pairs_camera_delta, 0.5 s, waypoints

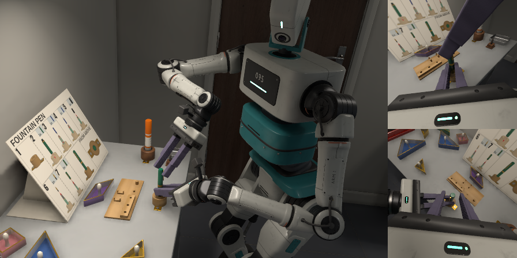R -100 128 1162, -58 82 4, -54 -42 72, 45. L -110 201 1195, -70 11 71, 65 -30 69, 15. Camera 782, 7 -89 -45

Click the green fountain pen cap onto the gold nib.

R: position x=-20 y=-47 z=-3 rotation rx=+0.1 ry=+0.0 rz=+0.0 | L: position x=+13 y=-10 z=-17 grip=+30
